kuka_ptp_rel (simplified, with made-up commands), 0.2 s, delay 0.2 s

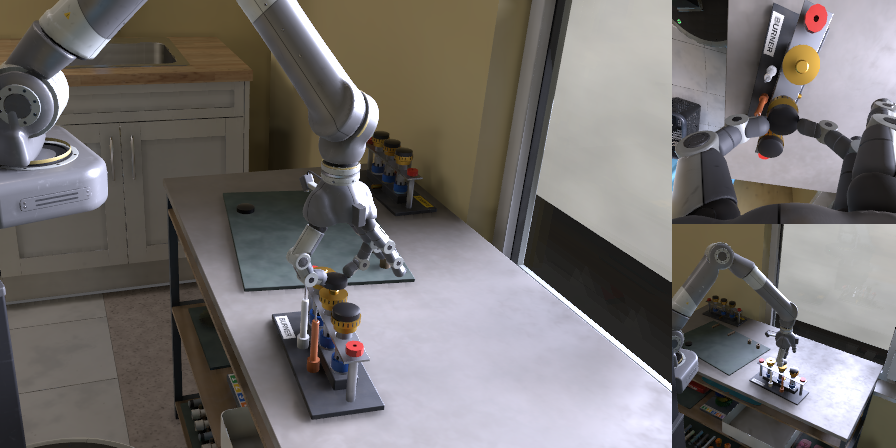R joints 29 37 -30 104 12 53 -82, 398 -430 165, 2 0 -100, 100 -8 2, 34, tips 0 -31 158, 30 116 165, 0 27 161, -30 110 169. Torso joints 816. Base. Camera -284 -1272 759, 57 71 -42, 80 -60 6

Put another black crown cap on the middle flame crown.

PTP_REL {A1 0.31, A2 0.58, A3 0.34, A4 -0.06, A5 0.50, A6 -0.59, A7 -0.09}
GRIP(19.0)
